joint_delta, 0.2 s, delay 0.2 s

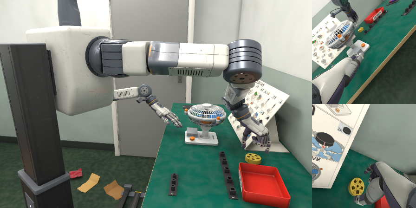R joints 90 62 -123 89 54 -74 123, 526 -511 930, -1 0 -100, 18 -98 0, 49, tips 15 3 125, 15 90 125, 6 44 74, -10 40 66, -22 39 60. L joints 38 19 -55 91 57 -63 -24, 497 -36 901, -1 -3 -100, -27 96 -3, 29, tips 56 -104 74, 27 -143 97, 4 -153 102, -17 -142 101, -40 -122 85. Torso joints 810. Base. Camera -334 -716 1356, 72 63 -29, 65 -76 -1

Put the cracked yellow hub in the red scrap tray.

R454491520476483520511499t500500500i500500500m500500499r500500499l500500500 L500499500498500501498499t500500500i500500500m500500500r500497496l500499500 B500500500
